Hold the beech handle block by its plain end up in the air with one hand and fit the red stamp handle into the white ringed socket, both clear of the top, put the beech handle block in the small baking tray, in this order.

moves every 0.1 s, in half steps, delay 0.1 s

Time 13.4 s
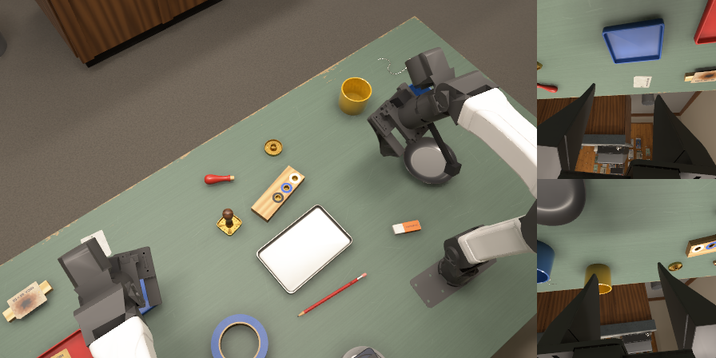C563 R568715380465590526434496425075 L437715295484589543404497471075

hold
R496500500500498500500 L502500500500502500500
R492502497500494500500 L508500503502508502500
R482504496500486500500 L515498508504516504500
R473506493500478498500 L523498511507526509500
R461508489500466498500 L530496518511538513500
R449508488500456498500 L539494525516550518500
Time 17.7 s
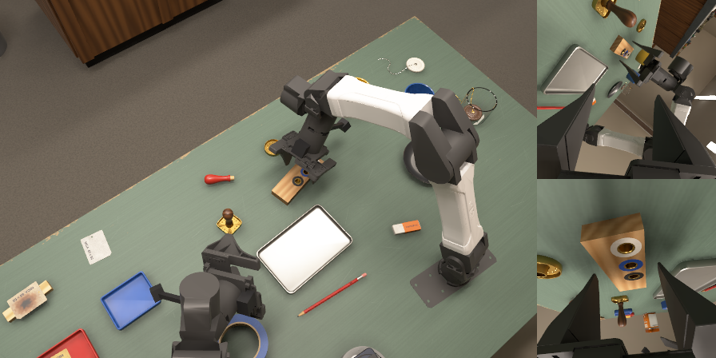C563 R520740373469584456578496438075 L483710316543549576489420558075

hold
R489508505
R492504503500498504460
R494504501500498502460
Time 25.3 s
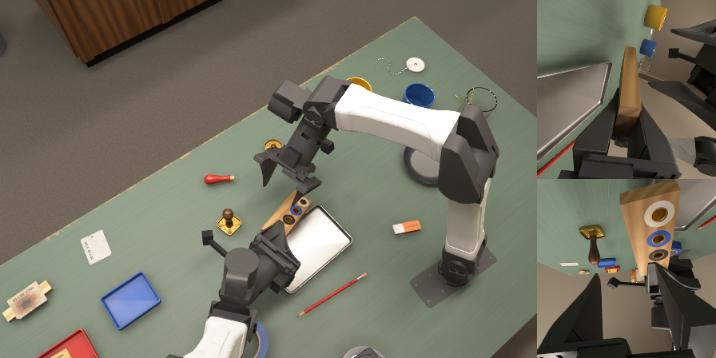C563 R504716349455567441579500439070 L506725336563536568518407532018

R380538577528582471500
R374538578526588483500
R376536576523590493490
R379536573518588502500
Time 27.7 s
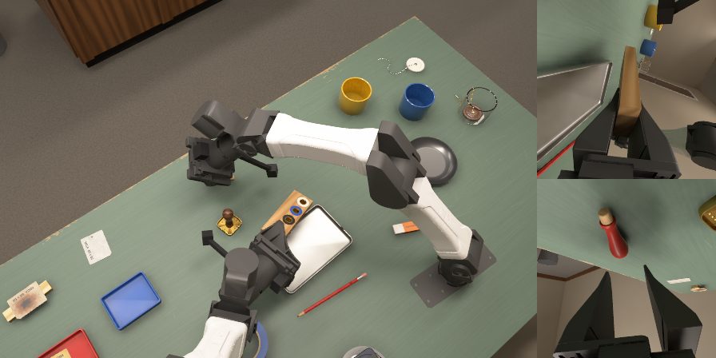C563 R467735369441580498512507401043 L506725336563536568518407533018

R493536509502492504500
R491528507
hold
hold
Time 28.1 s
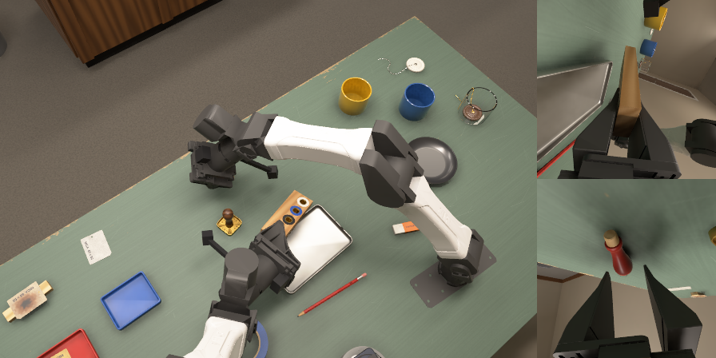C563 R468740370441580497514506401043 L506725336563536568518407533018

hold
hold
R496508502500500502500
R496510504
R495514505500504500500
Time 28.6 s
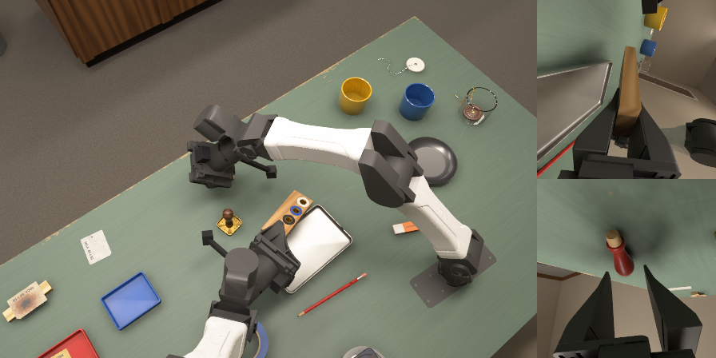C563 R467740370440580497514507401043 L506725336563536568518407533018

R495516507500506500493
R497518506
R497516508500506502500
hold
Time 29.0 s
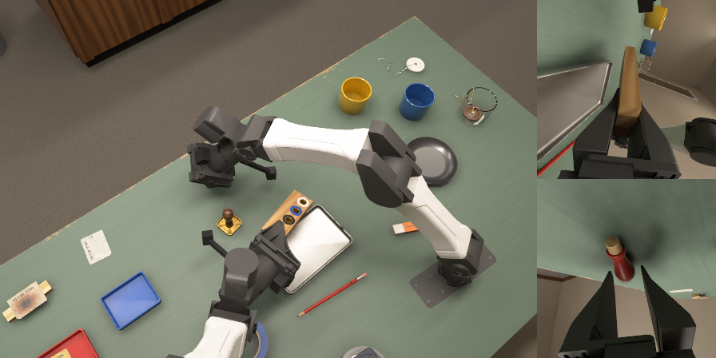C563 R467742370440580497514507401036 L506725336563536568518407533018

hold
hold
hold
hold
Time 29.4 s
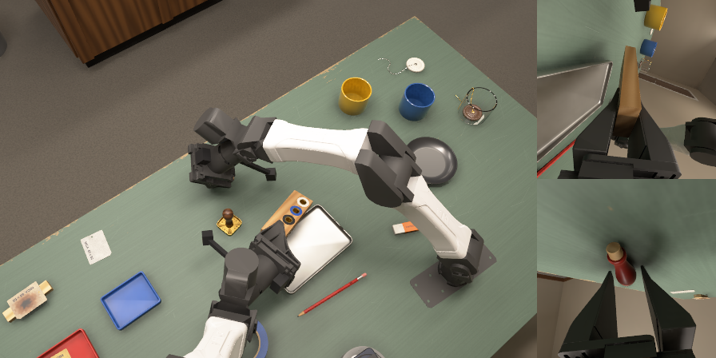C563 R467743371440580498513507401036 L506725336563536568518407533018

R498504502500502500464
hold
hold
R500504504
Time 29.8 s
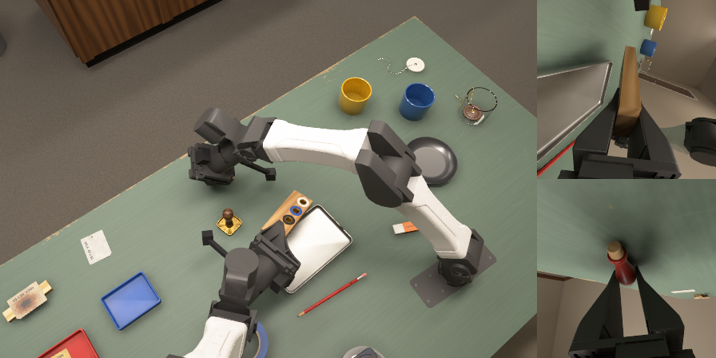C563 R466743371439580498513507401022 L506725336563536568518407533018

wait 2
R500498502 L498492500502494498500
R500490502 L495492495500488498500
R500474500 L489488487500476498500
R504458496498500502500 L484486480500466496500
R511440489495500505500 L475486469501450492500
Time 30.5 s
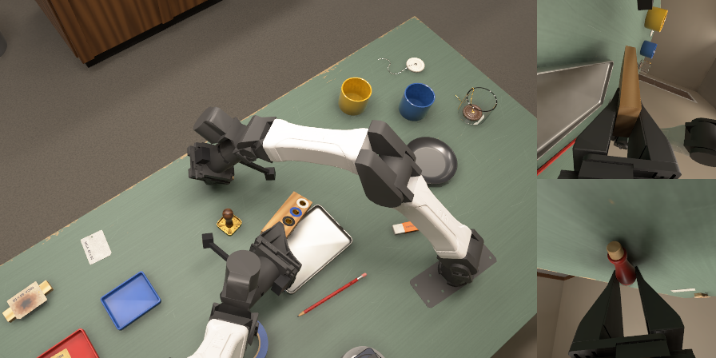C563 R466742371439579498513507401022 L506725335562537570517407533018

R519422478490498513500 L466484462502436486500
R524406465483496522500 L456474461507424479500
R530398453478492532500 L450466464511414471500
R528388447473488541500 L444458477517410462500
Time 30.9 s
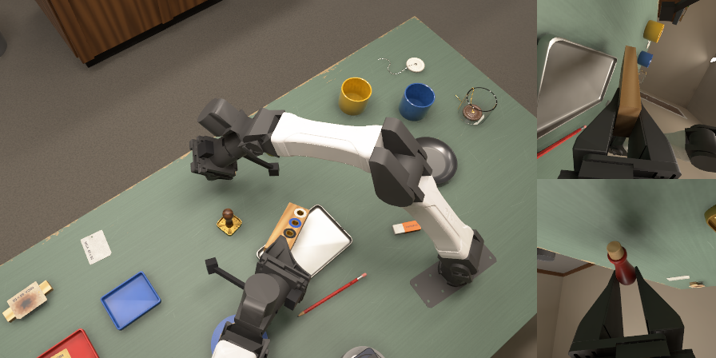C563 R469732369436577496513506401022 L506725327549537579508408538018

R523378442472484549500 L442452493521408456500
R515370437471480555500 L442444511528408449500
R504364432471476559500 L445438526531410445500
R486362428471472559500 L449430536535414442500
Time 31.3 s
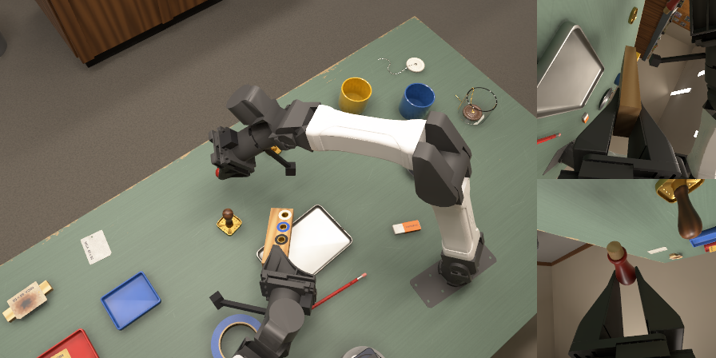C563 R476717362425564485517497402022 L503723323523530593483407534018

R470364428473468559500 L455426543539418438500
R459374433476466554500 L459430544539424440500
R457388439478466548500 L463438540539430442500
R462406447481468540500 L470446533536440448500
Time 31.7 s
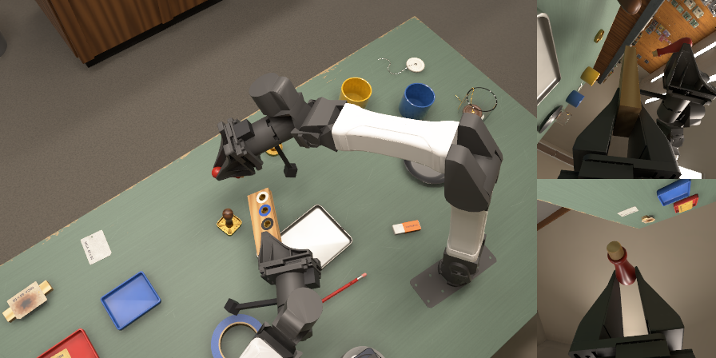C563 R474700353414541469530491405022 L498715330492515599454412510018

R471422456486472535500 L475456525531450455500
R483454470489478525500 L478466516526462465500
R496478483 L483474510519472472500
L487482505514480482500
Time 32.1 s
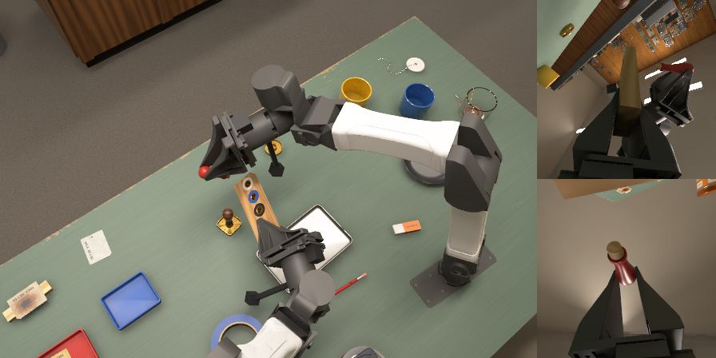C563 R470690347414524455544490411022 L495709335471506595437423485018

hold
hold
R500498498
hold
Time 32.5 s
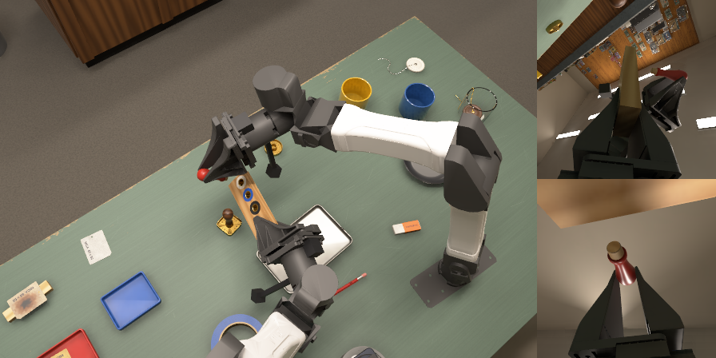C563 R470689346415520452547490412022 L494708335464504593434428478018

hold
R504502500
R508504499
R514510500500500500500
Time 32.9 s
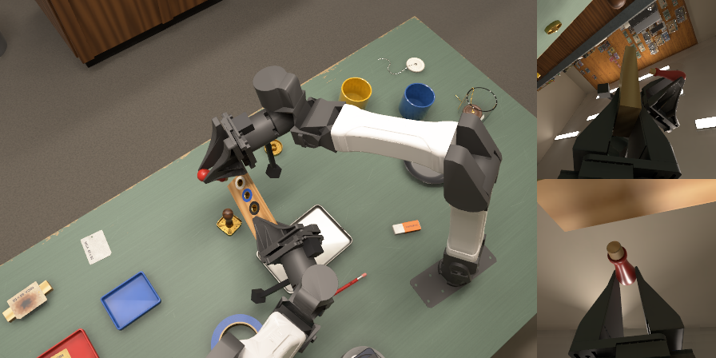C563 R470689346415520452547490412022 L494708335463504593434428477018

R522512501
R526514503
R526516505
R522514505
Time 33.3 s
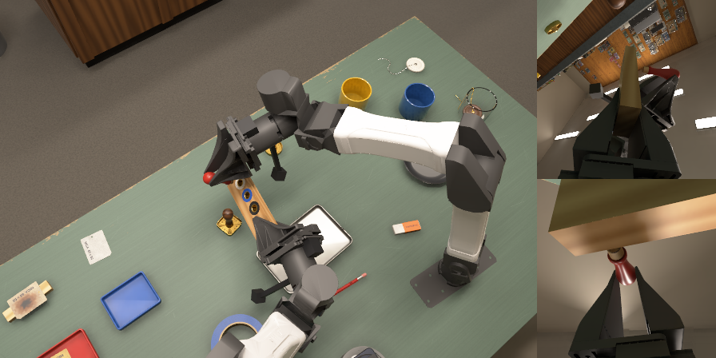C563 R473692346415521452546488412022 L494708335463504593434428477018

R516508504
hold
hold
hold
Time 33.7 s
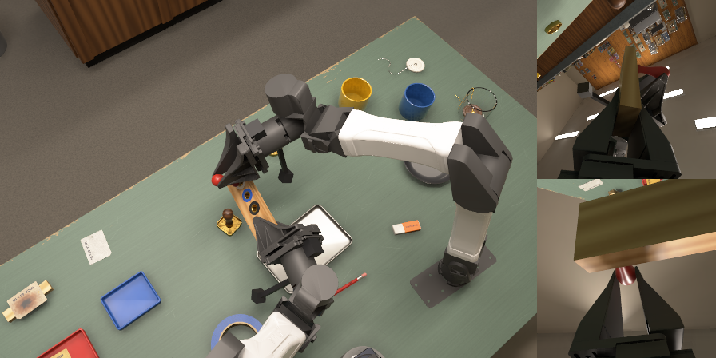C563 R476696347415521452546488412022 L494708335463504593434428477018

R500492502505498507500
R502492500
R504492500505496507500
R506492503505496507500
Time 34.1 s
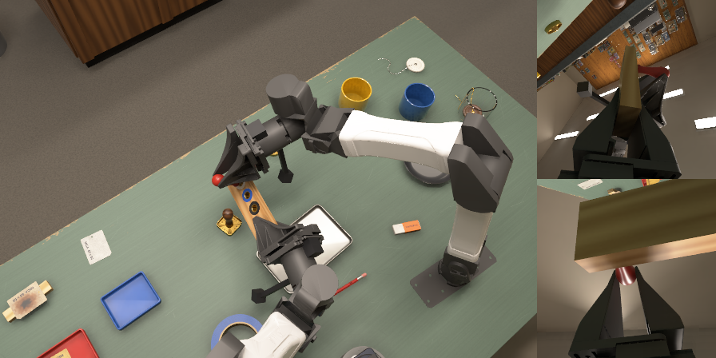C563 R476696347415521452547489412022 L494708335463504593434428477018

R506494503
R506496503
hold
hold
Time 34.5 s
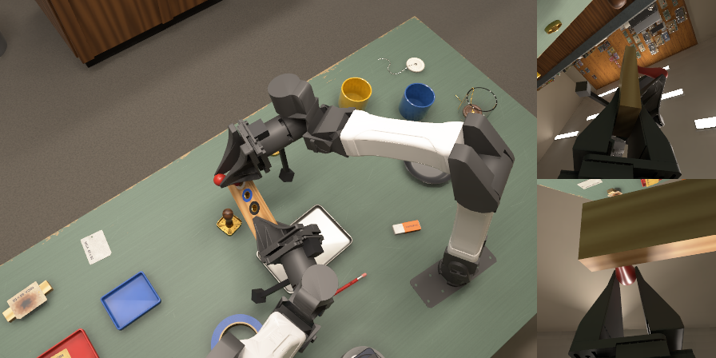C563 R477696347415520451548490413022 L494708335463504593434428477018

R502494502
hold
R502496502 L498492502
R504504502502500498500 L490488499509492495500
R508512503501502492500 L483482494511488493500
R512522503497504488500 L475476489513480493500
R516530502494506481500 L468470484517474494500
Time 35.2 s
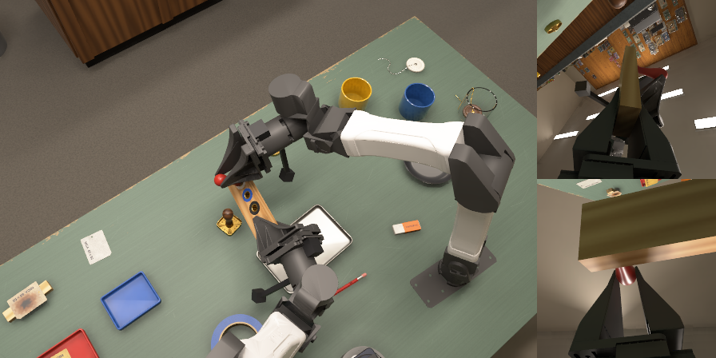C563 R477696347415520451548490413022 L493708335463504593434429477018

R520538502492506479500 L460466479517470492500
R522546501491508475500 L455462475519466492500
L455462475519466494500
hold
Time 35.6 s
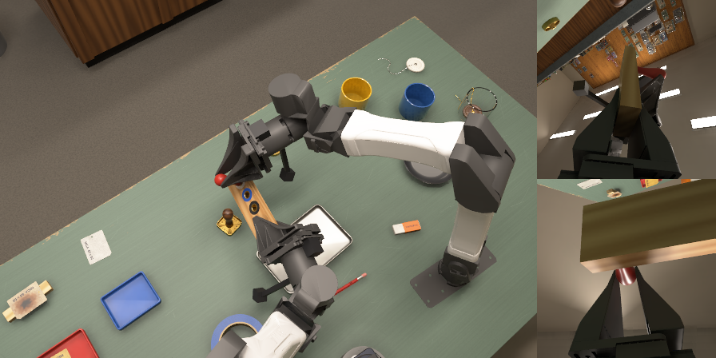C563 R477696347415521451548490413022 L493708335462503592433430475018

hold
hold
R526558501484506464500 L446460466519458494500
R534572500481506452500 L433456456521448490500
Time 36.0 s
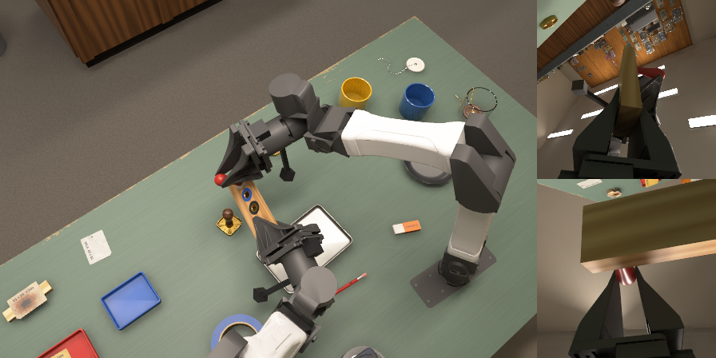C563 R477696347415521452547490413022 L493708335461502592433431473018

R546592499484514444500 L422452447523438489500
R561610499489520440500 L413450438523430489500
R559604499486518444500 L413452438523430489500
R554592500478512445500
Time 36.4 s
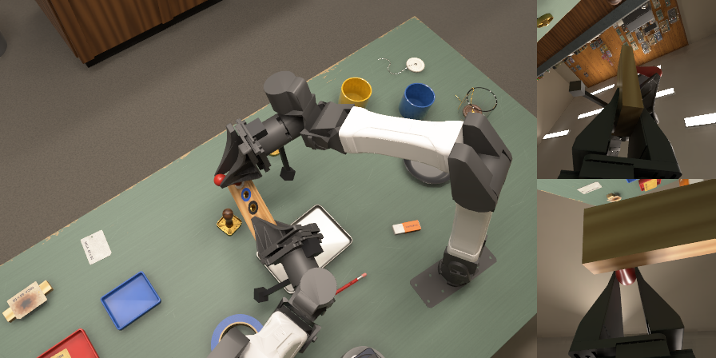C563 R477697347416525452547488412022 L492707334458501591432433470018

R553586498476510447500
R555590498480512447500 L417450438
R559594499482516448500
hold
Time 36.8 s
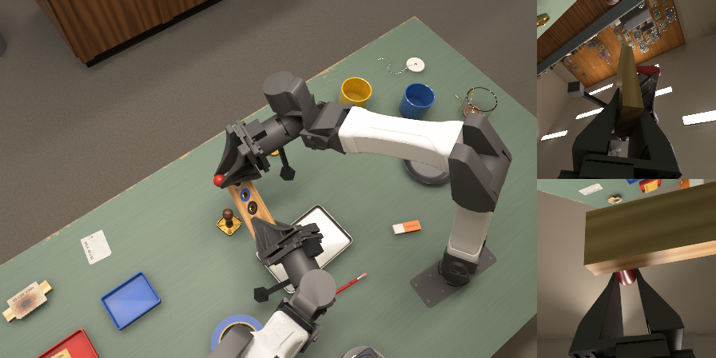C563 R477698347417526451547487413022 L492707334456501590433433468018

hold
hold
R542572501485514460500 L436452458519452492500
R528552501489510471500 L453460472515466496500
R518534502494506481500 L470468484510480497500
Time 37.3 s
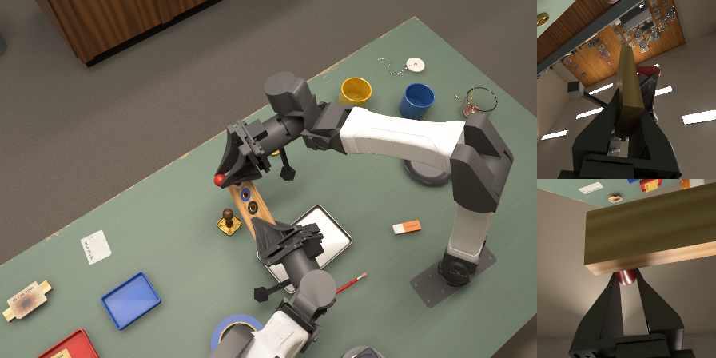C563 R478698347416526452547488412022 L492708334457501590434431469018

R508518503497504490500 L487476494506494499500
R502504504500502498500 L502490504500506498500
R496490504504500504500 L517500510496514498500
R494486503505498509500 L525508513494520497500
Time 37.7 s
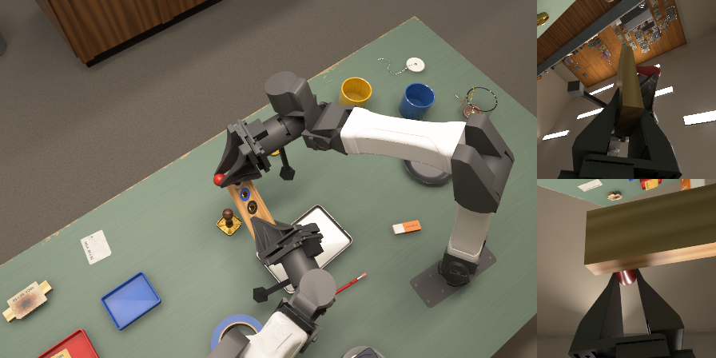C563 R477696347416524452547490412022 L492707334459502591435429472018

R492482503507498511500 L527512513494520497500
R489482505 L525512513
L523514511
R491484505
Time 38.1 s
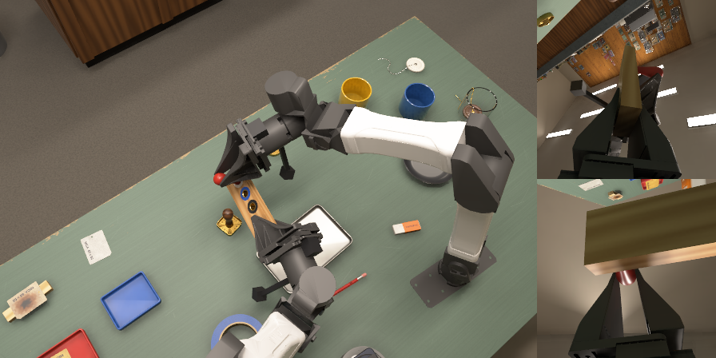C563 R477695347416523451548491413022 L493707335463502593434429476018

hold
L515518506
R496492504504500504500 L508512503494506501500
R498500504502500502540 L498508500496500502500
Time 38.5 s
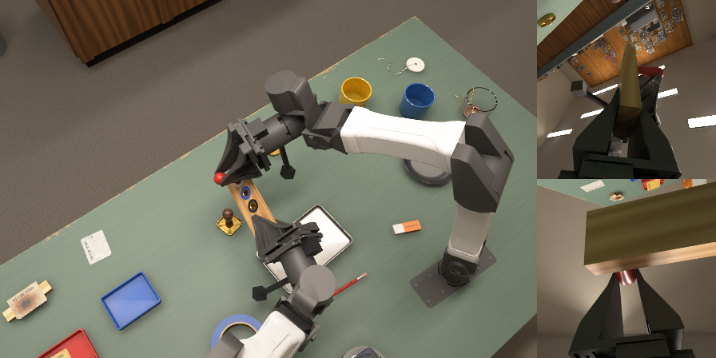C563 R477695347416523452548491413022 L494706335464501593433431475018

R500500504502500500540 L498506498498498500500
R498500502502500500540
R498500502502500500540
R498498502502500502540
R498498502502500502540 L498504500
R498498502502500502540
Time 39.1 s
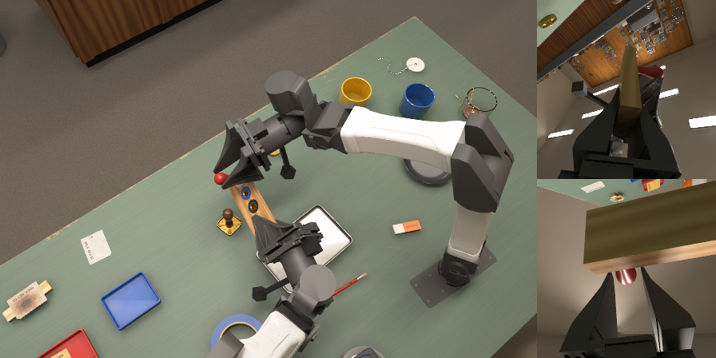C563 R477696347416524452547490412046 L494707335463502593433430475018

hold
L500502500
hold
R500498504
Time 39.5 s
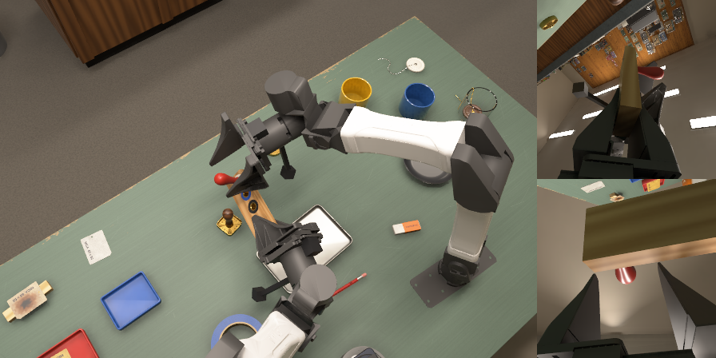C563 R477696347416524452547490412075 L494707335463502593433430475018

R507496507
R517492510
R539486511504496500500
R564476505510492501500 L500502500500500500500
R592476487518482500500 L502504496498502504500
R617482463529472497500 L505508491493506507500
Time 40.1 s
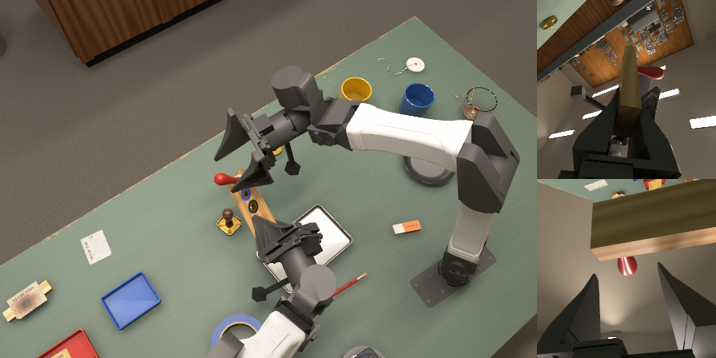C563 R480693350415524453547493412075 L494707335463502593433430475018

R629508432539460496500 L508514485488510517500
R632538407547450497500 L511518477483516526500
R628572386549442498500 L516526468475524539500
R619594379548436500500 L521532460470532549500
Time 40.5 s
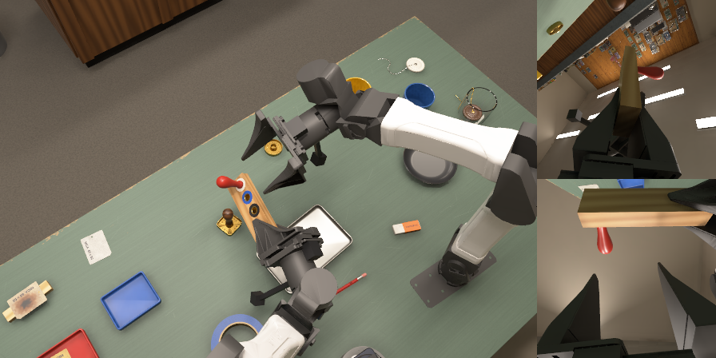C563 R496690344421531447557508418075 L494709333466504594435426480018

R604596383546436503500 L525538455465540558500
R589590394543438507500 L530542451462544566500
R572576414539446511500 L534542448462548570500
R558562434535454512500 L536538448463552574500
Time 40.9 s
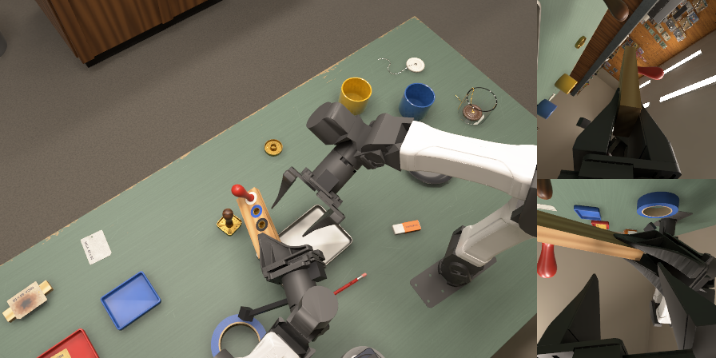C563 R511703326439543434578522442075 L497714327479511597452412500018

R542544454527466511500 L536534450465554574500
R527530473519476508500 L537530456465554576500
R516518486513486506500 L541526462467556577500
L542520467467558577500
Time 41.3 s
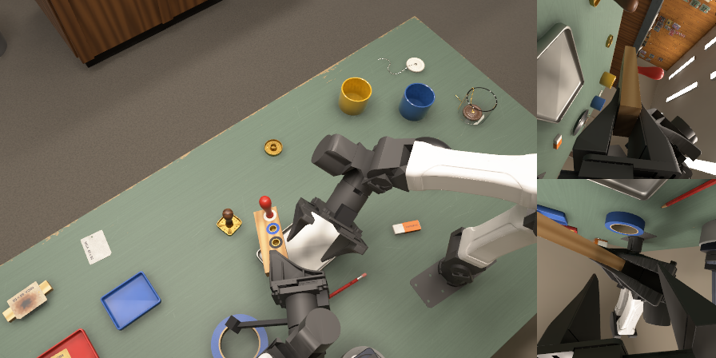C563 R519711317450549429587532462075 L502718319497523597483404522018

L540518468469558575500
L540514470472558571500
L537512474474554565500
L533510476477548556500
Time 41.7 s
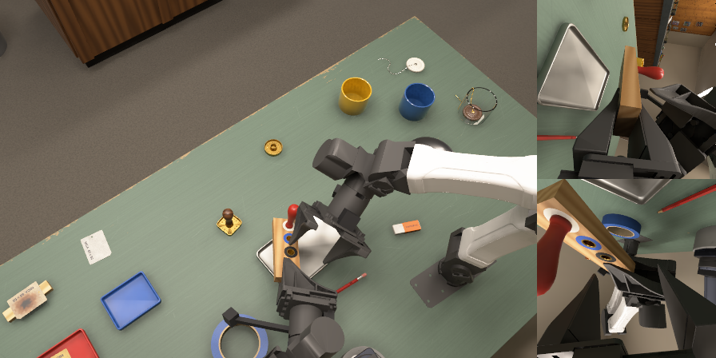C563 R520712316452551429587534465075 L508718315513536593519408533018

L527510479481540546500
L518510484486530535500
L511510489489520525500
hold
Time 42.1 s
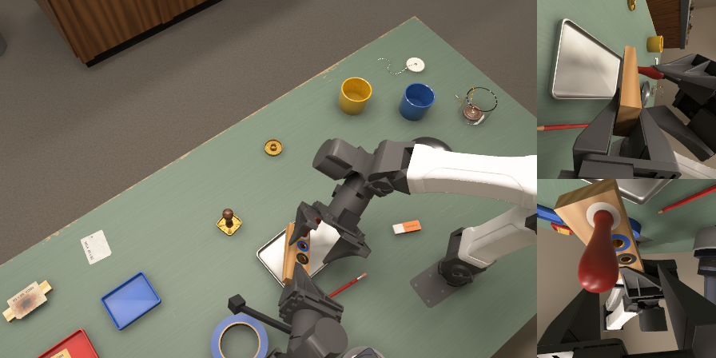C563 R520712316452551429587534465075 L512718312521547586545417534018

L504502496497508510500
hold
hold
hold
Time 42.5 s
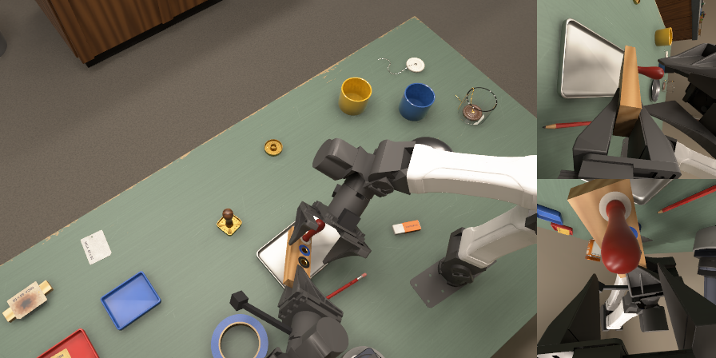C563 R520712316452551429587534465075 L513719311522551583551422535018

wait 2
R500504502502498502500
R498506502502496504500
R494510501501494510500
R488516501500492514500
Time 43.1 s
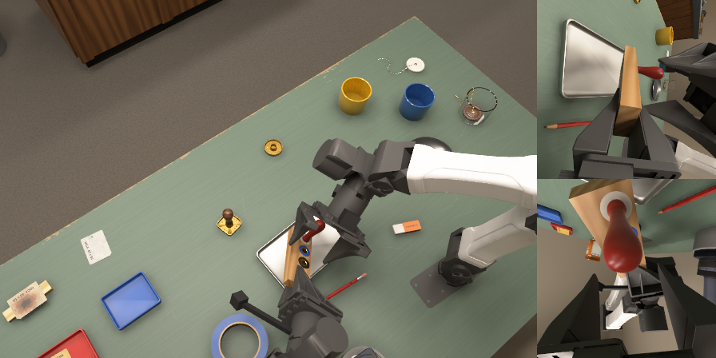C563 R520712316451551429587535465075 L513719311522552583552422535018

R480522498500492516500
R472526495500494516500
R470524495
R472520497
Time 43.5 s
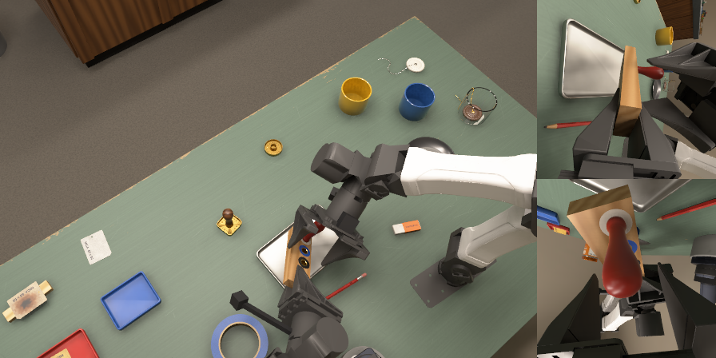C563 R519716316452549427587537468075 L513719311522552583552422535018

R476510497
R484504498499500506500
hold
R494498499498500502460
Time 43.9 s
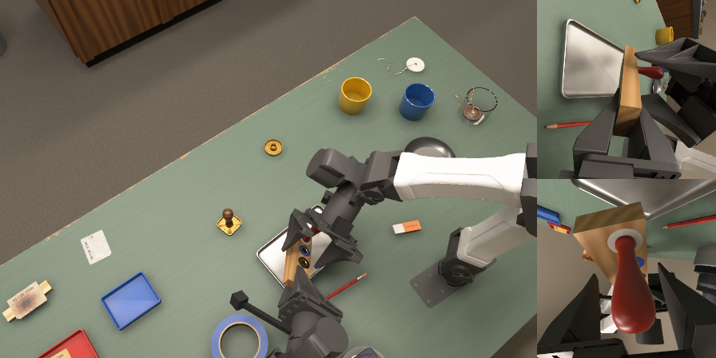C563 R516719316451548427586540469075 L513719311522552583552422535018

R496498500498500502460
R496498498498500500460
R494496497498500502460
R494496497500500502490
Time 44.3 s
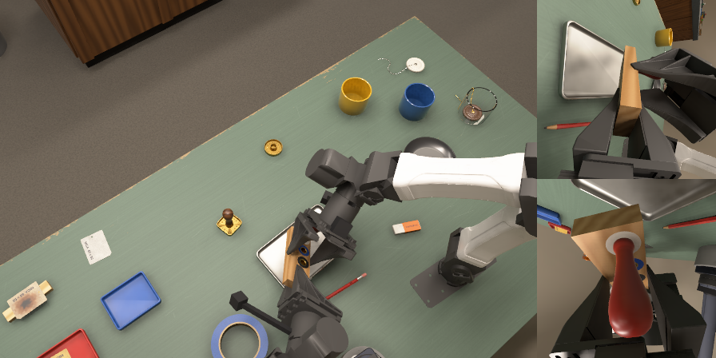C563 R516719316451548427586540468047 L512719311521552583552422535018

R494496499500500502490
R494496499500500502490
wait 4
L506496501502504500524
hold
hold
hold
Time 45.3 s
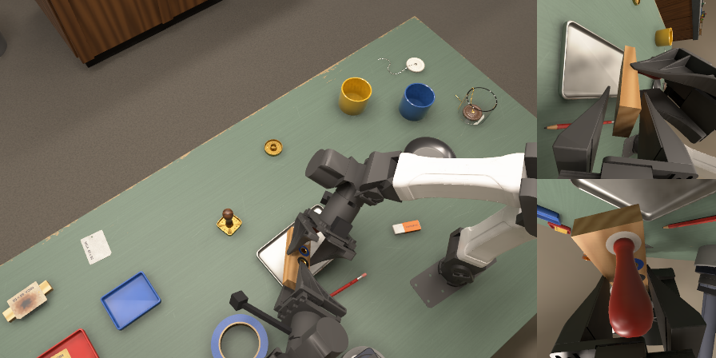C563 R516719315451548427586540469047 L513719311521552583552422535042

L504494498
L503492492
L498486480500502500500
L490482463498500500500
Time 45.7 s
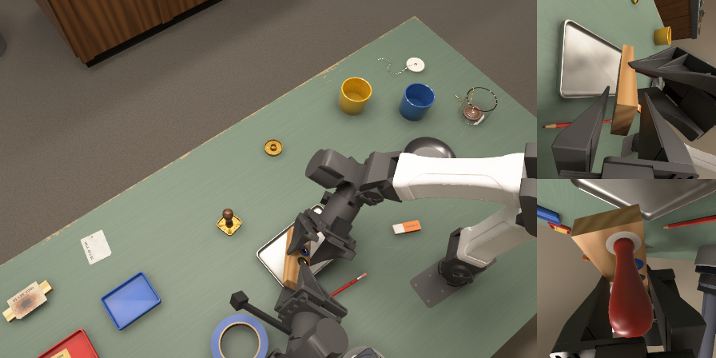C563 R516719315451548427586540469047 L513718311523550583552421534042

L476474445496494502500
R496498502 L458464429492488501500
R498500504500504496500 L442450429490480499500
R499506512505508491500 L426436445487470494500
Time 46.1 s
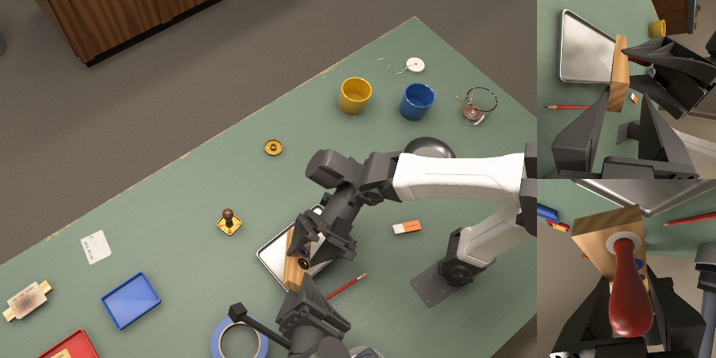C563 R516718315451546426586540468047 L513712304527549583550419532042

R502514520508516479500 L420434464485464494500
R507518525510522467500 L422448479484462496500
R511520527509530457500 L433472484482470500500
R517524530510538447500 L449492488486478502500
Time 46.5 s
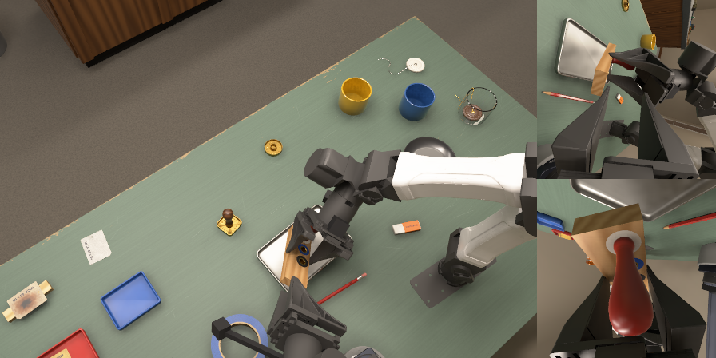C563 R516719317451552430587535465047 L505699299519550584539417540042

R522528535511546439500 L465500490
R527532541514554435500
R529536544516558435500 L487504494496494504533
R529538544517560440500
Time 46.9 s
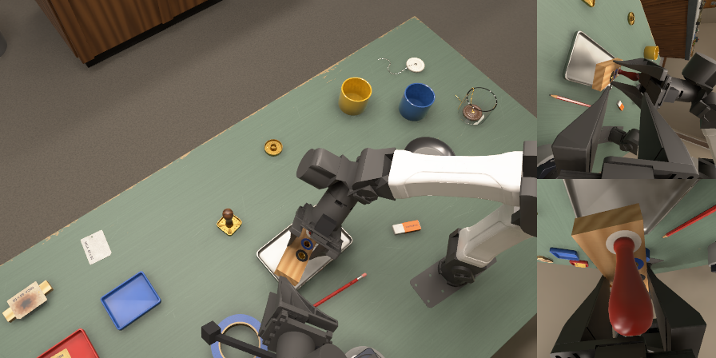C563 R517722321454567442585516450047 L501698298514554583536419546042

R528540539516556446500
R524542535515552453500
R521540531514544463500 L494500499
R515534524511534473500
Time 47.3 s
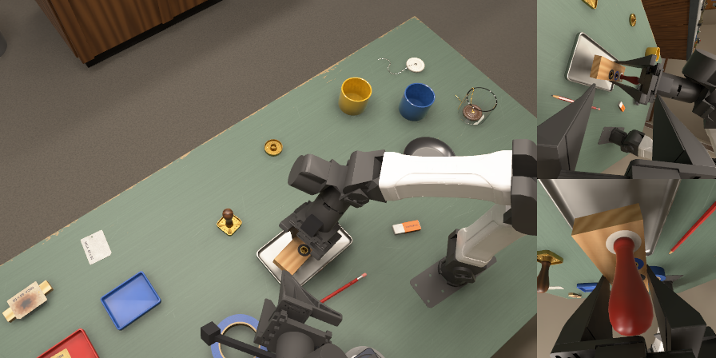C563 R520727325460581458573501432047 L501698298513555583537420547075

R510526519508526483500
hold
hold
hold
